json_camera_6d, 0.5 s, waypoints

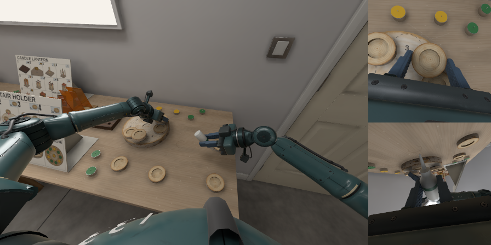R 78 71 540, -81 14 57, -37 62 -69, 28. L -127 -25 733, 30 18 94, 89 29 -34, 69. Base. Head 12 42. Camera 540, 0 -74 -67
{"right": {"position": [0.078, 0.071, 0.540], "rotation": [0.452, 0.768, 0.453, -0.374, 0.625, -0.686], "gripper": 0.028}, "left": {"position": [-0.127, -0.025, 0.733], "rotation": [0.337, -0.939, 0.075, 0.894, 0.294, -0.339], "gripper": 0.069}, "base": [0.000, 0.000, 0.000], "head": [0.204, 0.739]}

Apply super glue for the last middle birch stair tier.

{"right": {"position": [0.078, 0.071, 0.540], "rotation": [0.450, 0.771, 0.450, -0.383, 0.622, -0.683], "gripper": 0.000}, "left": {"position": [-0.127, -0.023, 0.734], "rotation": [0.336, -0.939, 0.069, 0.894, 0.294, -0.338], "gripper": 0.055}, "base": [0.000, 0.001, -0.001], "head": [0.212, 0.736]}
